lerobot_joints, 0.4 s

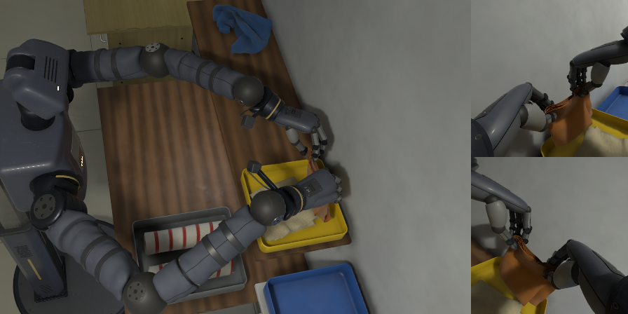R joints 118 58 -90 77 94 -47 8, 685 -337 1404, 51 18 -84, 81 22 54, 0, tips 15 41 123, 19 55 126, 3 54 125, -13 48 122, -27 50 109. L joints 109 -13 -75 39 71 -41 39, 687 -242 1403, 34 -51 -79, -77 34 -55, 0, tips 16 -40 124, 23 -54 126, 4 -56 125, -13 -48 122, -27 -50 109. Torso joints 777. Base. Camera 217 -820 2424, 23 50 -84, 96 -24 12
{"right_j1.pos": 118.1, "right_j2.pos": 57.6, "right_j3.pos": -89.7, "right_j4.pos": 76.9, "right_j5.pos": 94.2, "right_j6.pos": -46.8, "right_j7.pos": 7.5, "right_grip.pos": 0, "right_thumb_x.pos": 15.2, "right_thumb_y.pos": 40.6, "right_thumb_z.pos": 123.2, "right_index_x.pos": 18.8, "right_index_y.pos": 55.1, "right_index_z.pos": 126.2, "right_middle_x.pos": 3.3, "right_middle_y.pos": 53.9, "right_middle_z.pos": 124.8, "right_ring_x.pos": -12.8, "right_ring_y.pos": 47.8, "right_ring_z.pos": 121.6, "right_little_x.pos": -27.0, "right_little_y.pos": 49.6, "right_little_z.pos": 109.2, "left_j1.pos": 109.1, "left_j2.pos": -13.1, "left_j3.pos": -75.2, "left_j4.pos": 39.1, "left_j5.pos": 71.2, "left_j6.pos": -41.3, "left_j7.pos": 39.5, "left_grip.pos": 0, "left_thumb_x.pos": 16.0, "left_thumb_y.pos": -40.4, "left_thumb_z.pos": 123.7, "left_index_x.pos": 23.5, "left_index_y.pos": -54.1, "left_index_z.pos": 126.0, "left_middle_x.pos": 3.8, "left_middle_y.pos": -56.1, "left_middle_z.pos": 125.3, "left_ring_x.pos": -12.6, "left_ring_y.pos": -48.2, "left_ring_z.pos": 121.8, "left_little_x.pos": -27.2, "left_little_y.pos": -50.3, "left_little_z.pos": 109.5, "t1.pos": 776.5, "forward.pos": 0.0, "left.pos": 0.0, "turn_left.pos": 0.0}

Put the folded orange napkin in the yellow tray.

{"right_j1.pos": 115.4, "right_j2.pos": 57.7, "right_j3.pos": -90.4, "right_j4.pos": 76.8, "right_j5.pos": 93.9, "right_j6.pos": -43.6, "right_j7.pos": 6.9, "right_grip.pos": 0, "right_thumb_x.pos": 18.3, "right_thumb_y.pos": 63.1, "right_thumb_z.pos": 113.2, "right_index_x.pos": 19.4, "right_index_y.pos": 37.9, "right_index_z.pos": 119.2, "right_middle_x.pos": 4.1, "right_middle_y.pos": 47.1, "right_middle_z.pos": 121.6, "right_ring_x.pos": -12.8, "right_ring_y.pos": 47.8, "right_ring_z.pos": 121.6, "right_little_x.pos": -27.1, "right_little_y.pos": 49.6, "right_little_z.pos": 109.2, "left_j1.pos": 109.1, "left_j2.pos": -13.4, "left_j3.pos": -82.7, "left_j4.pos": 37.6, "left_j5.pos": 76.8, "left_j6.pos": -36.4, "left_j7.pos": 39.7, "left_grip.pos": 0, "left_thumb_x.pos": 17.9, "left_thumb_y.pos": -64.4, "left_thumb_z.pos": 112.7, "left_index_x.pos": 20.1, "left_index_y.pos": -38.7, "left_index_z.pos": 119.1, "left_middle_x.pos": 4.9, "left_middle_y.pos": -49.4, "left_middle_z.pos": 121.8, "left_ring_x.pos": -12.6, "left_ring_y.pos": -48.1, "left_ring_z.pos": 121.8, "left_little_x.pos": -27.3, "left_little_y.pos": -50.2, "left_little_z.pos": 109.5, "t1.pos": 777.1, "forward.pos": 0.0, "left.pos": 0.0, "turn_left.pos": 0.0}
